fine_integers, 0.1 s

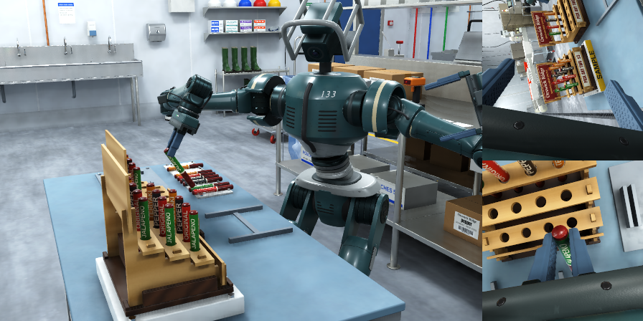R 461 -278 201, 40 -24 -88, -50 -87 0, 17. L 345 445 366, 28 -90 -34, 14 39 -91, 110. Base. Camera 1508 763 567, -77 -58 -26, -59 80 -2
46144,-27751,20063,28330,-7557,6984,1696,34538,44478,36633,-518,23446,-15792,11000,0,0,0

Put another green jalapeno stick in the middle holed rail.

50386,-25046,22442,27212,-7278,9465,1308,34519,44523,36627,-515,23435,-15803,11000,17,-1,-1
